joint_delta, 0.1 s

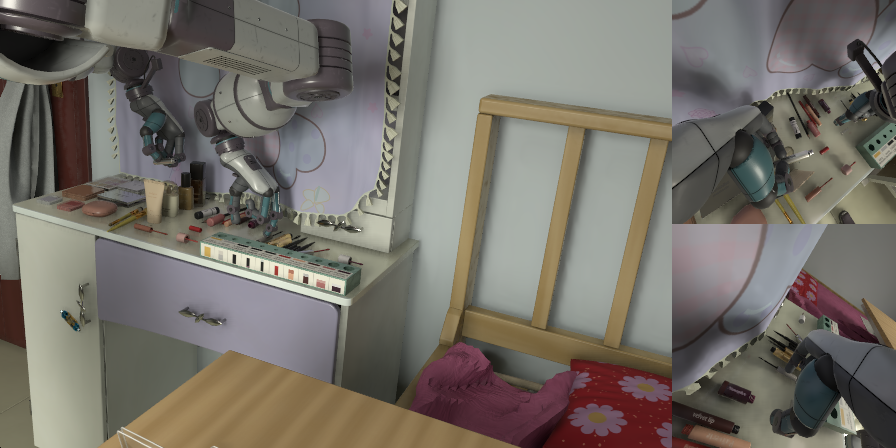R joints 100 12 -107 76 -108 97 -20, 729 -6 32, 0 12 -99, -3 -99 -12, 44, tips 19 14 150, 21 102 151, 9 54 93. L joints 93 54 -86 86 101 -63 30, 706 250 126, -56 -38 -74, -83 18 53, 0, tips 24 -44 133, 28 -69 136, 9 -56 79. Torso joints 485. Base. Camera -440 -879 551, 82 46 -33, 51 -86 8

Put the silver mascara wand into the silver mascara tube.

R498481502475501500493501t500500500i500499500m500499500 Lt501489495i502512493m500500500 B500500500
